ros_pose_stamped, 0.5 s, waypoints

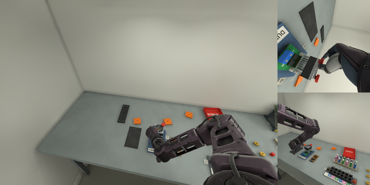R 445 -284 105, 48 -69 -54, 82 57 0, 8, tips 11 25 104, 13 55 104, 6 38 52, -9 35 47, -18 35 43. Base. Camera 128 -38 759, 69 -30 -66, -41 -91 0
pose: {position: {x: 0.4445, y: -0.2838, z: 0.1052}, orientation: {x: 0.408, y: 0.778, z: -0.221, w: 0.423}}
gripper: {position: 0.0083}
thumb: {thumb_x: 0.0113, thumb_y: 0.0254, thumb_z: 0.1041}
index: {index_x: 0.0127, index_y: 0.0550, index_z: 0.1043}
middle: {middle_x: 0.0058, middle_y: 0.0376, middle_z: 0.0523}
ring: {ring_x: -0.0089, ring_y: 0.0353, ring_z: 0.0472}
little: {little_x: -0.0183, little_y: 0.0348, little_z: 0.0427}
base: {forward: 0.0000, left: 0.0000, turn_left: 0.000}

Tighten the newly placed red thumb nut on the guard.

pose: {position: {x: 0.4444, y: -0.2837, z: 0.1057}, orientation: {x: 0.411, y: 0.776, z: -0.224, w: 0.422}}
gripper: {position: 0.0248}
thumb: {thumb_x: 0.0118, thumb_y: 0.0137, thumb_z: 0.1037}
index: {index_x: 0.0127, index_y: 0.0674, index_z: 0.1054}
middle: {middle_x: 0.0058, middle_y: 0.0366, middle_z: 0.0583}
ring: {ring_x: -0.0079, ring_y: 0.0333, ring_z: 0.0502}
little: {little_x: -0.0173, little_y: 0.0328, little_z: 0.0447}
base: {forward: -0.0001, left: 0.0000, turn_left: 0.000}
